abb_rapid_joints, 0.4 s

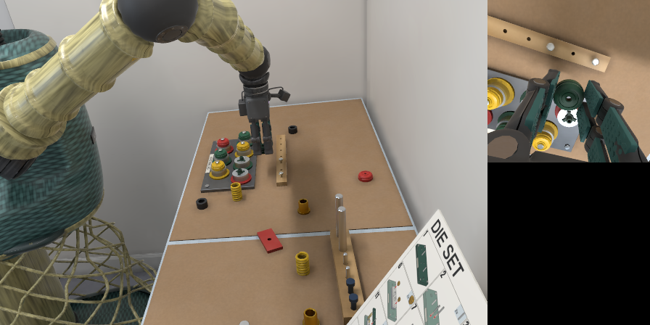R joints 128 31 47 117 -67 -60 81, 637 -94 101, 0 -1 -100, -23 -97 1, 34. Torso joints 532. Base. Camera 447 -1187 676, 10 87 -49, 97 -19 -13
MoveAbsJ [128.5,31.2,47.2,117.4,-67.1,-59.9,80.8], vmax, fine, tool0;
g_MoveTo 34.4;
Set_torso [531.6];
Set_base [0.0,0.0,0.0];

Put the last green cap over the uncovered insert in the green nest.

MoveAbsJ [127.1,25.3,48.3,121.9,-69.0,-55.0,91.2], vmax, fine, tool0;
g_MoveTo 28.7;
Set_torso [532.6];
